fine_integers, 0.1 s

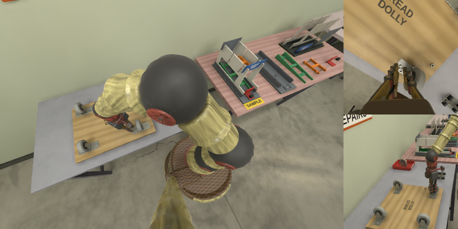R 339 362 92, 1 -8 -100, 71 -70 6, 13. Camera 33 178 799, 41 -13 -91, -29 -96 0
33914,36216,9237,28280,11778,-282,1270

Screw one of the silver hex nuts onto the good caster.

33778,35951,7680,28276,11785,-271,0
